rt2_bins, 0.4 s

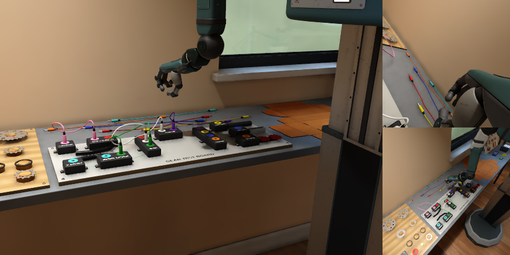R 296 -474 148, 13 -26 -96, 40 -87 29, 7, tips 18 31 107, 18 63 108, 6 43 74. Base. Camera 660 678 426, -35 -89 -31, -93 36 2

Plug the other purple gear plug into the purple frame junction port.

0 128 128 128 128 128 128 236 128 128 128 128 128 128 128 128 128 117 128 128
